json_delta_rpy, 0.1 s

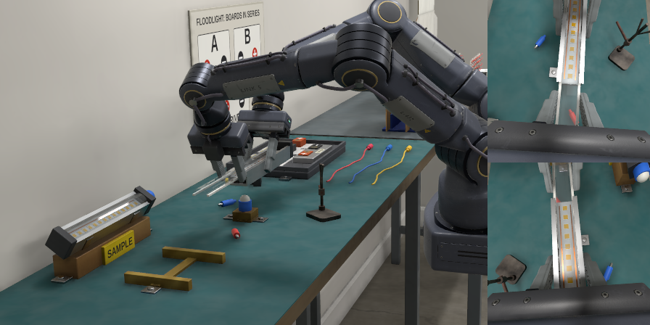R 519 173 1005, 0 53 -85, 100 0 0, 42. L 520 306 1018, -1 -50 -87, -100 1 1, 33. Base. Camera -134 1755 1409, 39 -89 -23, -92 -39 -4

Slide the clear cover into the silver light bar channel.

{"right": {"grip": 0.33}, "left": {"grip": 0.28}}
